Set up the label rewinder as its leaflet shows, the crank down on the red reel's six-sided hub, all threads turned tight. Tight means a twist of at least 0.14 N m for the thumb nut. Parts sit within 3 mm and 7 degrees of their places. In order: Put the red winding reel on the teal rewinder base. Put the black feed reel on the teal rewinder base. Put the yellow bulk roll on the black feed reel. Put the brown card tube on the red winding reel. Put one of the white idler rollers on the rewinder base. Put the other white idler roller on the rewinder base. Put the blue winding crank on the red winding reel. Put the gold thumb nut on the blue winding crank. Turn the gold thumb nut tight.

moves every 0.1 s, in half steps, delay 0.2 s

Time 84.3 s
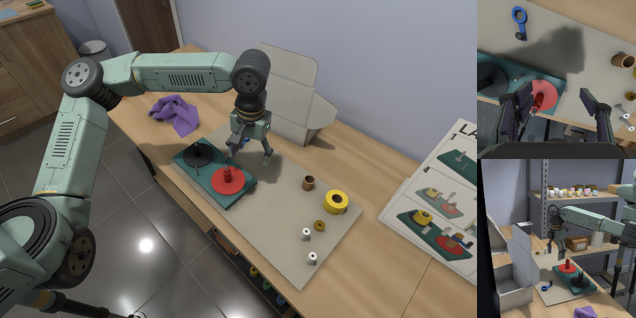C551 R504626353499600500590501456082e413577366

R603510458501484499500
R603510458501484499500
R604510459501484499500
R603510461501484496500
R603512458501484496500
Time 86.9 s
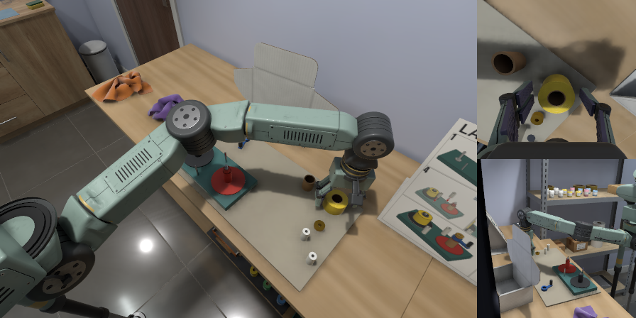C551 R559646330500600500599500484079e470591344

R500502500500500500460
R500500500500500500460
R500500500500500500490
R500500500500500500490
R500500500500500500490
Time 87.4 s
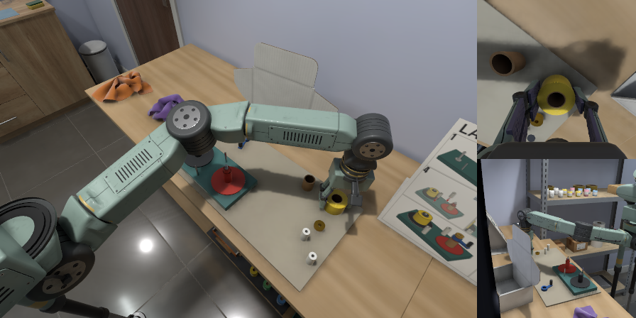C551 R559647330500600500599500484057e470591345

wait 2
R500482500
R499460501
R493430501
R482416507
R452426520
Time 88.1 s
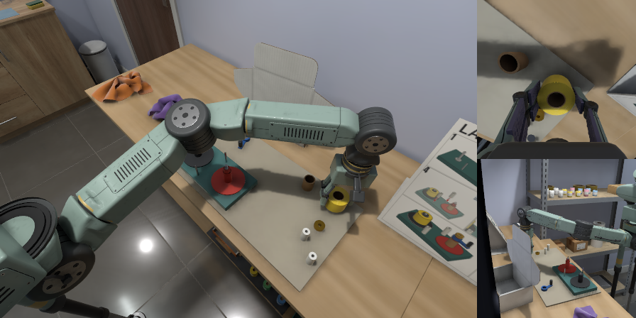C551 R558642331500600500599500484056e470589344

R423448533
R404468543
R397478545
R393482546e394478551
R394482545e396480541
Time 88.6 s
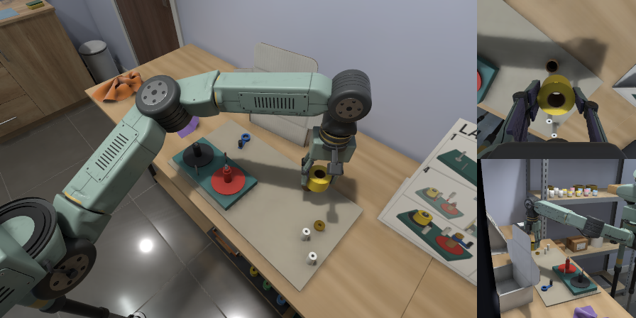C551 R542627338501600501599500484056e456580352

R394482545e397484534
R396484544
R394484545
R393484546
R394484545
